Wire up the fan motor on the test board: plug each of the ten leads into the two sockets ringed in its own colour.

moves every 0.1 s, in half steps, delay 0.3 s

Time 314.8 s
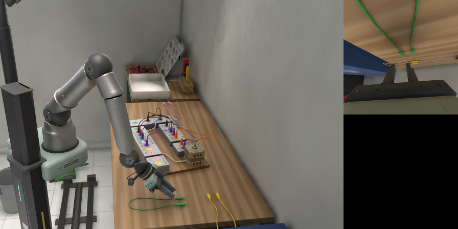C526 R513721529576565494507500600029e438602557

R500500502
hold
R500498502
hold
R500500500
hold
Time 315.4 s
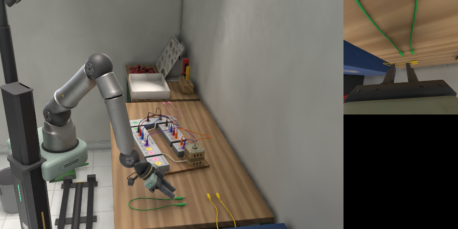C526 R513721529576565494507501600029e438602558

R504506501
R510514500
R518526499
R526540500
R530546501
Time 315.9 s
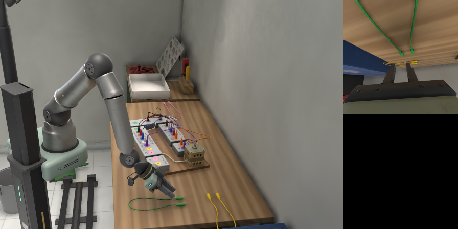C526 R513722530576565494507501600029e438602558

R528546501e531542485
R520536499e522534488
R511524498
R504512501
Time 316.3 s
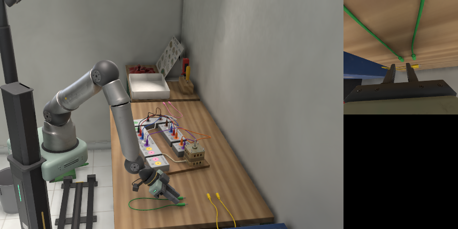C526 R519730530576565494507501600029e445609556

R502506500
hold
hold
R502506500500500500471
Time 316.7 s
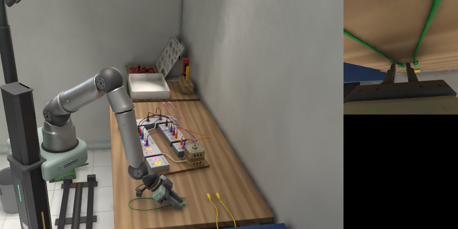C526 R522735529576564494507501600029e448614554

hold
hold
hold
hold
hold
